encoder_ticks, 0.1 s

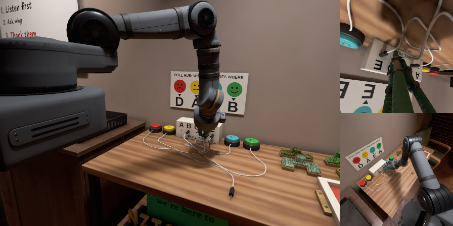R joints -6 45 70 102 103 51 -67, 692 -134 55, 70 23 -68, -71 26 -65, 15. Torso joints 841. Base. Camera -139 -351 356, 88 41 -24, 43 -90 2
1978,2564,2850,3212,3222,2630,1287,15,841,0,0,2048

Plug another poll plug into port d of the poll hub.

1984,2544,2856,3188,3224,2620,1311,0,840,0,0,2048
